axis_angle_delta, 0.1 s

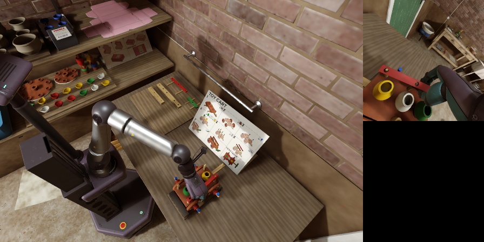R 371 -452 981, 0 -1 -100, 0 -100 1, 1, tips 16 38 122, 23 54 124, 6 53 123, -10 43 55, -22 42 51. Base. Camera 169 -610 1865, 34 48 -81, 81 -58 -1

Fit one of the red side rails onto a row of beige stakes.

position: 0.0 0.0 0.0; gripper: 0.6; thumb: 0.0 -0.3 0.0; index: 0.0 0.4 0.0; middle: 0.0 0.4 0.0; ring: 0.0 0.0 0.0; little: 0.1 0.0 0.0
base: 0.0 0.0 0.0
